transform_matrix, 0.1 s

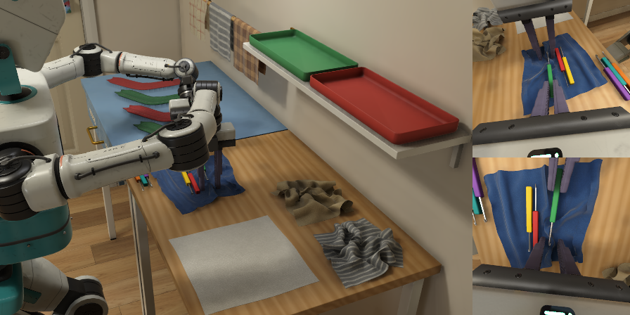R 496 -24 793, 0 0 -100, 98 -17 0, 30. L 511 97 814, -12 -70 -70, -99 17 -1, 10. Base. Camera 96 -1138 1554, 34 80 -50, 92 -39 0
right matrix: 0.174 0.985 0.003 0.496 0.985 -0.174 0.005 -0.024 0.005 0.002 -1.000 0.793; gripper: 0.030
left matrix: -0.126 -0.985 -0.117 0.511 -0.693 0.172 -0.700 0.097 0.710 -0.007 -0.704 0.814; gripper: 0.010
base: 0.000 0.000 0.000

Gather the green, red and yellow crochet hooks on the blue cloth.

right matrix: 0.174 0.985 0.003 0.496 0.985 -0.174 0.002 -0.025 0.003 0.003 -1.000 0.780
left matrix: -0.125 -0.985 -0.121 0.512 -0.694 0.174 -0.699 0.100 0.709 -0.003 -0.705 0.813; gripper: 0.005
